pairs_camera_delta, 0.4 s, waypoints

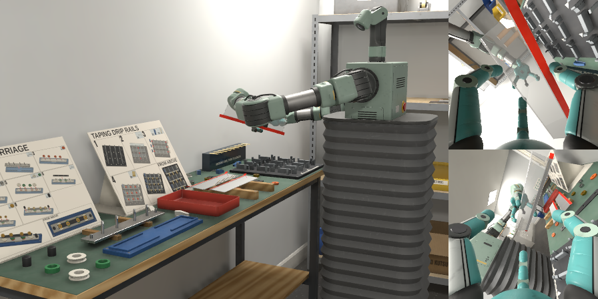R 205 -154 2674, -35 2 -94, 2 100 2, 107, tips 0 -61 147, 53 31 147, -53 31 147. L 171 -133 2482, 47 24 85, -35 93 -6, 84, tips 0 56 146, 40 -24 147, -40 -25 147. Base. Camera 505, 0 -99 -16

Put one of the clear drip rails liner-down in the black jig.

R: position x=-29 y=+2 z=-75 rotation rx=-2.1 ry=-4.2 rz=+4.3 grip=+1 thumb thumb_x=+0 thumb_y=+0 thumb_z=+0 index index_x=+0 index_y=+0 index_z=+0 middle middle_x=+0 middle_y=+0 middle_z=+0 | L: position x=+15 y=-47 z=+67 rotation rx=+6.3 ry=-12.3 rz=-16.9 grip=-15 thumb thumb_x=+0 thumb_y=-5 thumb_z=+0 index index_x=-1 index_y=+2 index_z=+0 middle middle_x=+3 middle_y=+3 middle_z=+0 | base forward=+0 left=+0 turn_left=+0.0
